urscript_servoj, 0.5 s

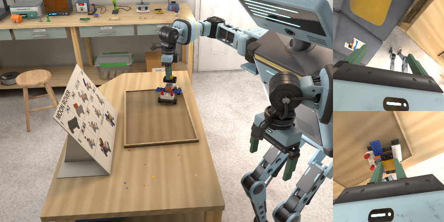R joints 115 97 -81 114 -87 95 -123, 356 -527 949, 1 0 -100, -66 -75 0, 31. L joints -16 134 56 99 120 -88 43, 496 285 1080, 0 0 -100, 0 -100 0, 110. Torso joints 388. Camera 1013 702 1628, -39 -75 -54, -88 47 -2
servoj([2.0139, 1.6995, -1.4092, 1.9816, -1.5207, 1.6639, -2.1406]) # right
rq_move(183) # right
servoj([-0.2810, 2.3411, 0.9800, 1.7232, 2.0913, -1.5297, 0.7498]) # left
rq_move(0) # left
set_torso([0.388])

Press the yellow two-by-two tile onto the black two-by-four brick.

servoj([2.0107, 1.6997, -1.4038, 1.9821, -1.5170, 1.6742, -2.1396]) # right
rq_move(207) # right
servoj([-0.2798, 2.3419, 0.9808, 1.7221, 2.0922, -1.5311, 0.7498]) # left
